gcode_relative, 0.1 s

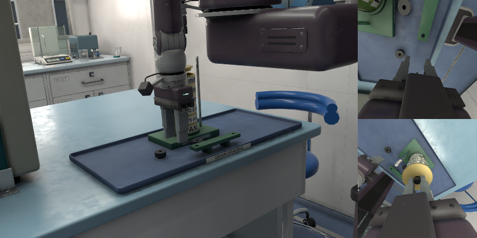R 478 -5 236, -1 0 -100, 86 -50 -1, 19. L 340 121 77, 1 0 -100, -100 -1 -1, 40. Base. Camera -346 617 351, 77 -57 -27, -61 -79 -6

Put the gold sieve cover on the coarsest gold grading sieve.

T1 G91 G1 X-1.2 Y-1.1 Z-5.0 A0.0 B0.0 C0.0 S9.4
